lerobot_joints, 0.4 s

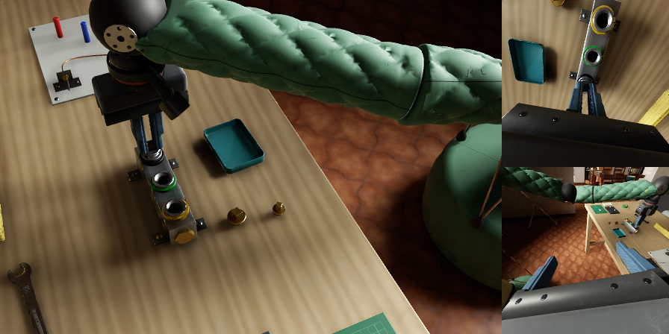R joints 25 34 -6 126 -82 81 -47, 628 -168 259, 10 92 -38, 97 0 26, 110. L joints 67 18 -44 51 -132 102 120, 1048 241 72, 0 1 -100, 98 17 0, 11. Torso joints 654. Camera 1066 825 693, -18 -62 -76, -97 25 2
{"right_j1.pos": 24.9, "right_j2.pos": 34.5, "right_j3.pos": -6.1, "right_j4.pos": 126.3, "right_j5.pos": -82.0, "right_j6.pos": 81.1, "right_j7.pos": -46.6, "right_grip.pos": 100, "left_j1.pos": 67.3, "left_j2.pos": 17.5, "left_j3.pos": -44.1, "left_j4.pos": 51.1, "left_j5.pos": -132.4, "left_j6.pos": 102.4, "left_j7.pos": 119.6, "left_grip.pos": 10, "t1.pos": 653.5}

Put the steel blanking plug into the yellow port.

{"right_j1.pos": 24.9, "right_j2.pos": 34.5, "right_j3.pos": -6.1, "right_j4.pos": 126.2, "right_j5.pos": -82.0, "right_j6.pos": 81.1, "right_j7.pos": -46.6, "right_grip.pos": 100, "left_j1.pos": 66.9, "left_j2.pos": 16.9, "left_j3.pos": -42.2, "left_j4.pos": 50.9, "left_j5.pos": -134.0, "left_j6.pos": 102.9, "left_j7.pos": 134.0, "left_grip.pos": 0, "t1.pos": 653.7}
